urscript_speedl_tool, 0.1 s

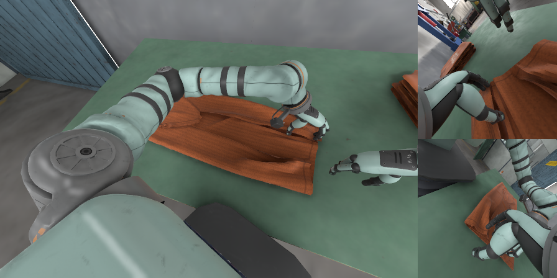R 261 386 102, 0 100 0, -91 0 41, 32, tips 13 8 104, 13 70 105, 5 37 62. L 221 438 247, 0 100 0, -97 0 25, 59, tips 13 -4 104, 18 -75 105, 3 -76 105. Base. Head 38 50. Camera 469, -12 86 50, 99 14 0

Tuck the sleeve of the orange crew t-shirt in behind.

speedl(in_tool([0.000, 0.000, 0.000, 0.00, 0.00, 0.00]), a=5) # right
rq_move(151) # right
set_thumb([0.000, 0.000, 0.000]) # right
set_index([0.000, 0.000, 0.000]) # right
set_middle([0.000, 0.000, 0.000]) # right
speedl(in_tool([-0.004, -0.003, -0.065, 0.00, 0.00, 0.09]), a=5) # left
rq_move(142) # left
set_thumb([0.005, -0.051, -0.005]) # left
set_index([-0.005, 0.038, 0.000]) # left
set_middle([0.000, 0.023, 0.000]) # left
set_base([0.000, 0.000, 0.00])
set_head([0.00, 0.00])
